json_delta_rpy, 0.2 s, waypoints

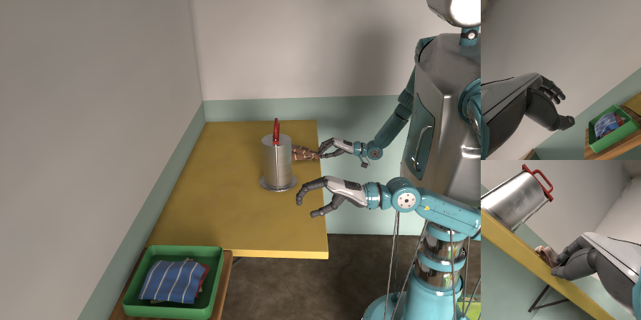R 372 -489 10, 82 -7 -56, 56 -5 83, 0, tips 15 39 125, 21 54 126, 4 53 126. L 435 260 273, 79 6 -62, -61 -4 -79, 40, tips 15 -19 124, 21 -74 125, 4 -75 125. Base. Camera 439 1079 865, 16 -86 -48, -99 -14 -8

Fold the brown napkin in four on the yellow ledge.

{"right": {"position": {"x": 0.0, "y": -0.1, "z": 1.2}, "rotation": {"roll": 0.0, "pitch": 0.2, "yaw": 0.0}, "grip": 0.01, "thumb": {"thumb_x": -0.1, "thumb_y": 11.6, "thumb_z": -3.0}, "index": {"index_x": -0.5, "index_y": -10.4, "index_z": -3.0}, "middle": {"middle_x": 0.8, "middle_y": -6.3, "middle_z": -2.0}}, "left": {"position": {"x": -0.1, "y": 0.0, "z": 0.1}, "rotation": {"roll": 0.0, "pitch": 0.1, "yaw": 0.0}, "thumb": {"thumb_x": 0.4, "thumb_y": -0.3, "thumb_z": 0.3}, "index": {"index_x": 0.0, "index_y": -0.5, "index_z": 0.5}, "middle": {"middle_x": -0.1, "middle_y": -0.5, "middle_z": 0.2}}, "base": {"forward": -0.6, "left": -0.6, "turn_left": 0.0}}
